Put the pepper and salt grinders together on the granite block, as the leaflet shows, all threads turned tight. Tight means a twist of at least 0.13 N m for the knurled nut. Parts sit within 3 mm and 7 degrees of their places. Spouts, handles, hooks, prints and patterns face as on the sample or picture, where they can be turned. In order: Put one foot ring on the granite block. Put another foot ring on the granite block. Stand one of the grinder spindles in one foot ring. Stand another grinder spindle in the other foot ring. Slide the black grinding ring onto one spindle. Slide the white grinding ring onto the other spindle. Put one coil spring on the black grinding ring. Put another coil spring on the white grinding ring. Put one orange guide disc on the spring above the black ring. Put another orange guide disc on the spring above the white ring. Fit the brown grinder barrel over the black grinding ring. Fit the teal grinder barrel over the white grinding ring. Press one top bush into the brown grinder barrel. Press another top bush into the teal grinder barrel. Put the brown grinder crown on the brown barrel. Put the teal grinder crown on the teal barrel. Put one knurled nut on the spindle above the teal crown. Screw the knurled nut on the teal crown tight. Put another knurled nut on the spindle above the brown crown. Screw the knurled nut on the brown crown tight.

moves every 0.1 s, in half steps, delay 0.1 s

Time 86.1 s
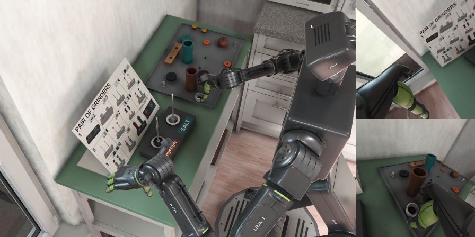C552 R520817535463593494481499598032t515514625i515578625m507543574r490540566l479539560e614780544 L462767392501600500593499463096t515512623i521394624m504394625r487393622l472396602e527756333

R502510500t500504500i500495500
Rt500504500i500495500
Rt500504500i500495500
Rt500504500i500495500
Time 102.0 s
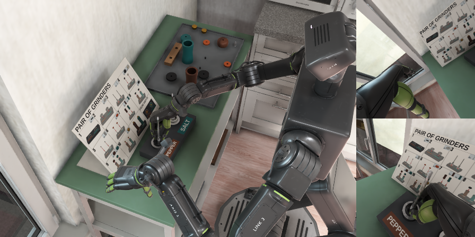C552 R477808471490593463401494512003t515533624i516557626m506544565r490542558l479541552e572779524 L462767392501600500593499463096t515512623i521394624m504394625r487393622l472396602e527756333

R502494502t500495500i499505500
R502480502t500490500i499513499m500499503r500500503l500499503
R502460502t500494500i499510499m500498504r500499504
R502434500t500498500i500505500m500500507e480474512
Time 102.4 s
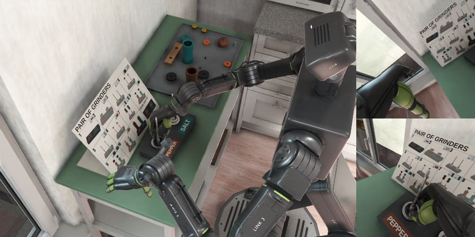C552 R477806471490593463401494512012t515527624i515564626m506544566r490541558l478541553e571778525 L462767392501600500593499463096t515512623i521394624m504394625r487393622l472396602e527756333

R502412500r500500502l500500502
R500398500i500499500r500500502
R502394500m500500502r500500502l500500502
R504392501m500500502r500500502
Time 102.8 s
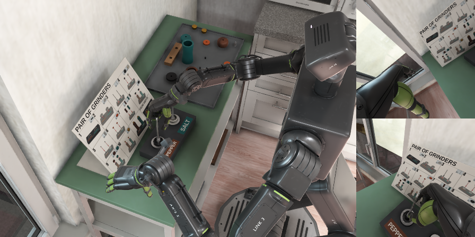C552 R476789471490592463401494512016t515525624i515569626m506544572r490540562l478540556e566771527 L462767392501600500593499463096t515512623i521394624m504394625r487393622l472396602e527756333

R508396511500502500500r500500502l501500502
R525420538500508500500r500500502
R545450569500514500500r500500502
R556480586498522500500l500499501e551500558
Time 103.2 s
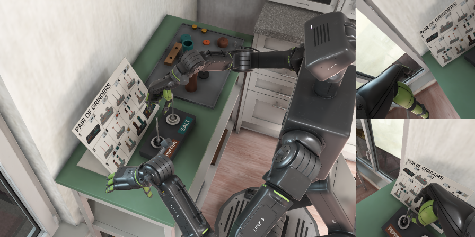C552 R479768474489592464401494515016t515525624i515569625m506543574r490540565l479540558e561763530 L461767392501600500593499463096t515512623i521394624m504394625r487393622l472396602e527756333

R558504587500528500500
R553516582500534500500
R550522574500536500500
R547524571500536500500
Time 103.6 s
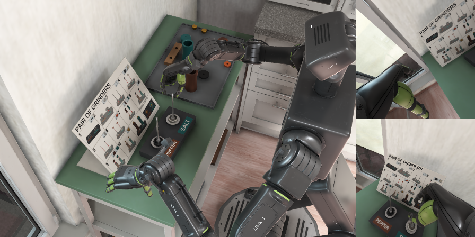C552 R490767493481592466407493535016t515525624i515569625m506543574r490540566l478539559e574765542 L462767392501600500593499463096t515512623i521394624m504394625r487393622l472396602e527756333

R547522573500536500500
R548522575500538498500
R547524573500538498500
R547524571502536500500
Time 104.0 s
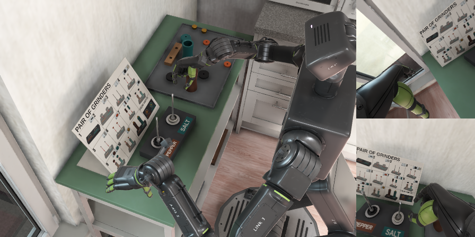C552 R500772509472592473420494560016t515525624i515569625m506543574r490540566l478539559e587768547 L462767392501600500593499463096t515512623i521394624m504394625r487393622l472396602e527756333

R545524573502536500500e556500520
R545524573500536500500e556496520
R547522573500538500500
R547522571502536500500
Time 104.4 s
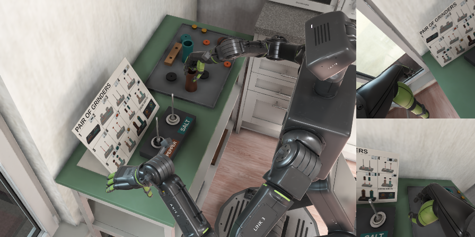C552 R510778525465592482440493580016t515525624i515569625m506543574r490540566l478539559e600769552 L462767392501600500593499463096t515512623i521394624m504394625r487393622l472396602e527756333

R545522571502536500500
R545524571500538500500
R547524571500538500500
R547522571500536500500e542488509
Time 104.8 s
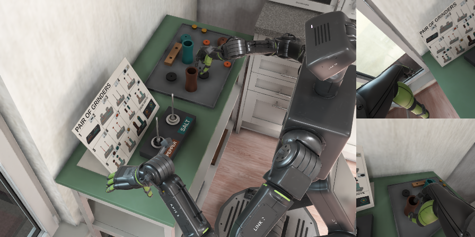C552 R519783542461592492465493593016t515525624i515569625m506543574r490540566l478539559e612769554 L462767392501600500593499463096t515512623i521394624m504394625r487393622l472396602e527756333

R547522569500536500500e538486509
R545522571502536500500
R545522571502538500500
R547522569500538500500
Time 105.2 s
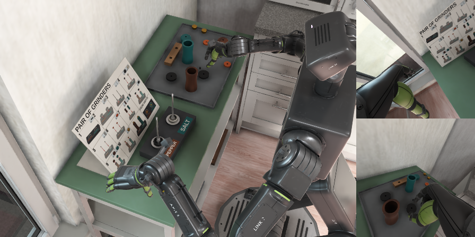C552 R529788558461592503492493599016t515525624i515569625m506543574r490540566l478539559e621766556 L462767392501600500593499463096t515512623i521394624m504394625r487393622l472396602e527756333

R547522569500536500500
R545522571502536500500
R545522569502538500500e514492501
R545522569500538500500
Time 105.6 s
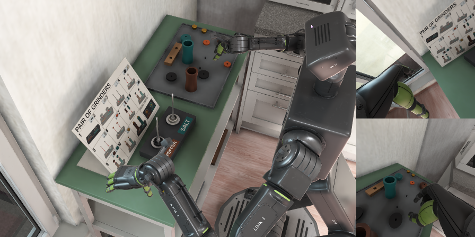C552 R539794574463592514520493598016t515525624i515569625m506543574r490540566l478539559e627765556 L462767392501600500593499463096t515512623i521394624m504394625r487393622l472396602e527756334

R545522569500536500500 L502498500
R545522569500536498500
R545522571502536498500
R547522573502538500500
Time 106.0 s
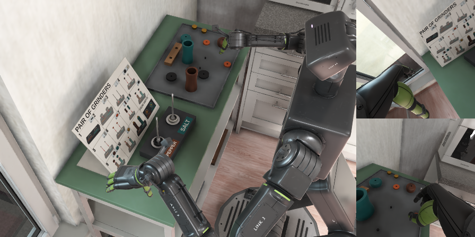C552 R549799590468592523546493588016t515525624i515569625m506543574r490540566l478539559e629764555 L462767392501600500593499463096t515512623i521394624m504394625r487393622l472396602e527756333

R547522573500536500500e496500501
R550524576500532500500e497496505
R551526580502528500500e498496502
R545526573502518500500
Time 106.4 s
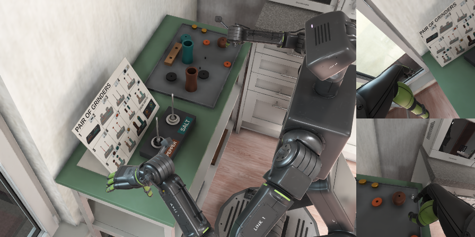C552 R560805607476592531568493573016t515525624i515569625m506543574r490540566l478539559e629765555 L462767392501600500593499463096t515512623i521394624m504394625r487393622l472396602e527756333

R537524558500510500500
R524516532500504500500
hold
hold
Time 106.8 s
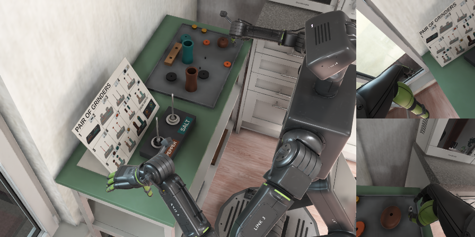C552 R568811620479592533575493566016t515525624i515569625m506543574r490540566l478539559e629764556 L462767393501600500593499463096t515512623i521394624m504394625r487393622l472396602e527756333

hold
hold
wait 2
R500498498
hold
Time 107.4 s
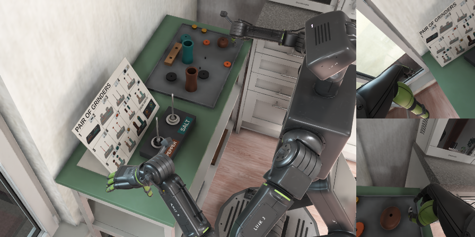C552 R568810620479592533575493566016t515525624i515569625m506543574r490540566l478539559e629764556 L462767392501600500593499463096t515512623i521394624m504394625r487393622l472396602e527756333

hold
hold
R505506503
R507514507
R505514505500502500500
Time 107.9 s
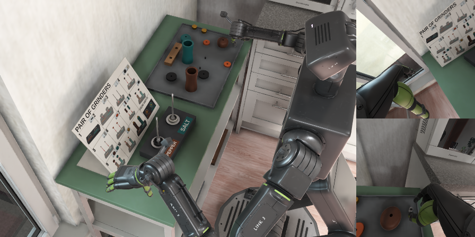C552 R568812620479592533575493566016t515525624i515569625m506543574r490540566l478539559e629764555 L462767392501600500593499463096t515512623i521394624m504394625r487393622l472396602e527756333

R503506504
hold
R502498500
R502498498
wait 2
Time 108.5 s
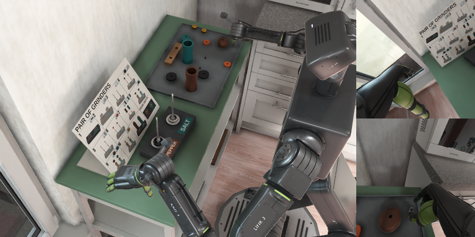C552 R569813621479592533575493565016t515525624i515569625m506543574r490540566l478539559e628765555 L462767392501600500593499463096t515512623i521394624m504394625r487393622l472396602e527756333

R502512500
R500524500
R500526500
R502522500
